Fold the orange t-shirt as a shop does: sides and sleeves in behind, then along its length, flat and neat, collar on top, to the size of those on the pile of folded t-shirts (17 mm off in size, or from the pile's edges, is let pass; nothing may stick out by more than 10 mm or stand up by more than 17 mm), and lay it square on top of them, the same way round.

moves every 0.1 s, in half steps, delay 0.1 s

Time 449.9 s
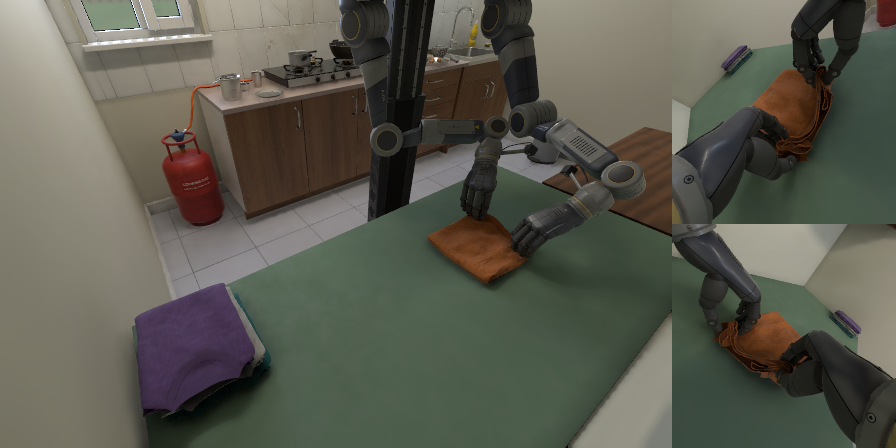C538 R600628424498597475453477415001t517544621i521560625m504561624r488557621l473558609e536590467 L620634398490599507599509515026t515473624i521433625m504430625r487432621l472430609e638577469

L503498503t500504500i500495500m500493501r500496500l500496500
L503498503t500505500i500494500m501493501r500495500l500495500
L503500503t500505500l500496500
L503500503t500505500i500496500m500494500r500496500l500496500
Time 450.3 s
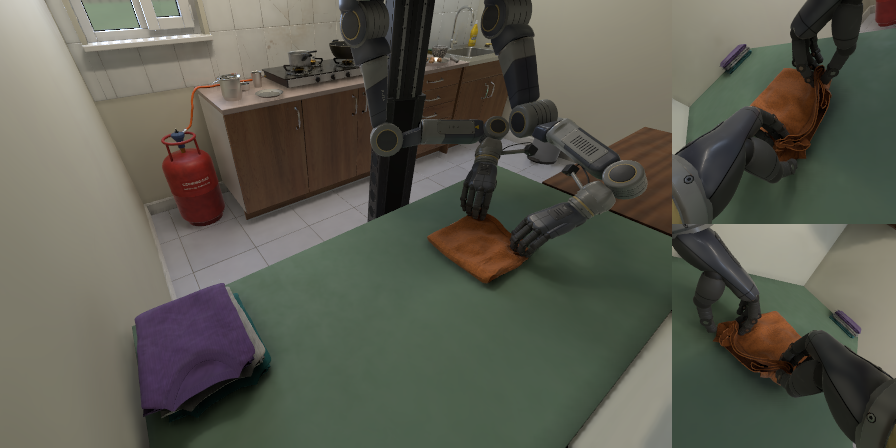C538 R600628424498597475453478415001t517544621i521560625m504561624r488557621l473558609e536590467 L621634399490599508599509515038t515478624i521427625m504423625r487427621l472425609e638577469

L504498501t500504500i500497500m500495500r500496500l500496500
L504498501t500505500i500496500m500494500r500495500l500495500
L503498503m500495500
L503498503i500498500m499497500
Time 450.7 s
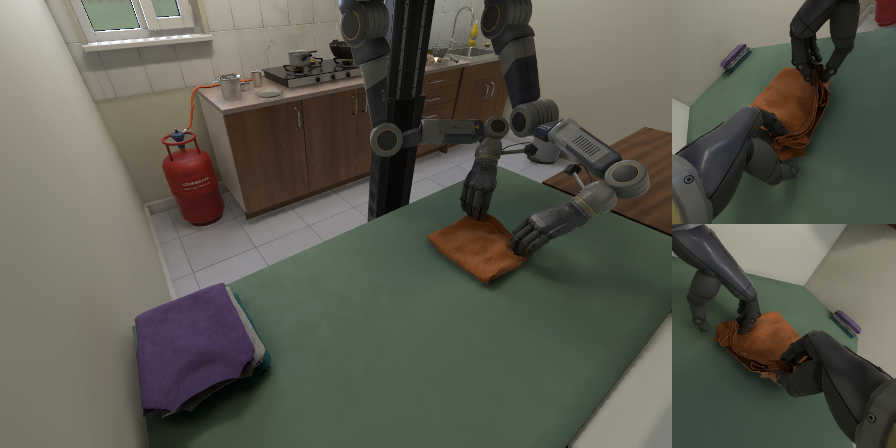C538 R600628424498597475453477415001t517544621i521560625m504561624r488557621l473558609e536590467 L622634399490599508599509515049t514484624i521422625m505417625r487422621l472419610e639577469

L503500503499500504500m499500500
L500500503499500507500
L500500503499500510500m500502501
L499502501498500511500m500503501
